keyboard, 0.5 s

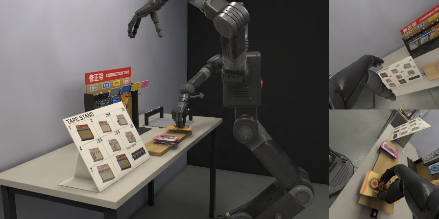R 94 482 1971, -1 100 0, -49 0 -87, 30, tips 14 18 125, 25 63 126, 7 63 126, -10 40 62, -21 39 55. L -74 -25 1454, 0 100 0, 97 0 -26, 96, tips 15 12 123, 21 -106 124, 4 -106 125, -13 -107 122, -28 -104 102. Base. Camera 542, 0 19 98, 100 1 0

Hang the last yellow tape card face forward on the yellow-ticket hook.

R> a36 r55 s4 i4 e1 j12 x15 ring 0 1 -4 little -1 0 -2
